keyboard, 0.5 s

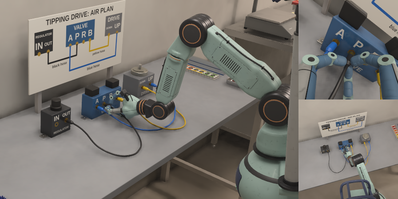R -85 870 1836, -85 26 46, 47 -3 88, 8, tips 0 -12 132, 11 7 132, -10 5 132. Base. Camera 1769, 4 41 91, 100 -9 0

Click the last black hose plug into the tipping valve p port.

> a2 w1
